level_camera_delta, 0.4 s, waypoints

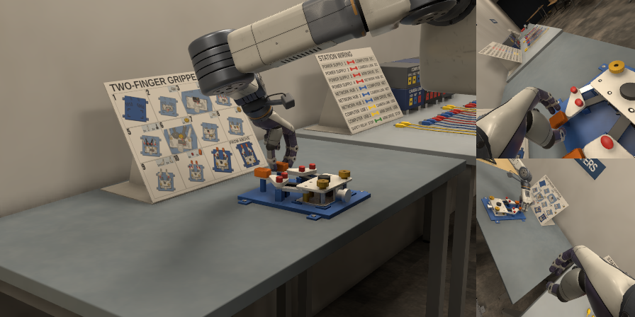R 589 103 1702, 0 100 0, -99 0 15, 18, tips 15 30 125, 24 64 126, 7 64 126, -10 40 66, -21 39 59. L 96 370 1452, 0 100 0, -66 0 -75, 35, tips 15 -21 124, 24 -72 125, 6 -72 125, -10 -40 62, -21 -39 56. Base. Camera 1233, 0 24 97, 100 2 0

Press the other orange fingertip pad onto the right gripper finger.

R500500500500500500499t501500500i500501500r500500500l500500500 L500497500t500501500i500500500m500500500r500499503l501501502 B500500500
